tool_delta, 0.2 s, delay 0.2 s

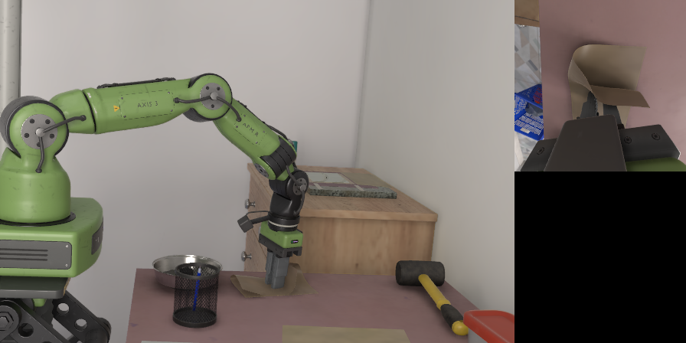R 71 478 1446, -6 100 8, 54 10 -83, 14. Camera 493, 1 17 99, 100 -7 0

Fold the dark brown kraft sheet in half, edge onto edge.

R500496494536500499531
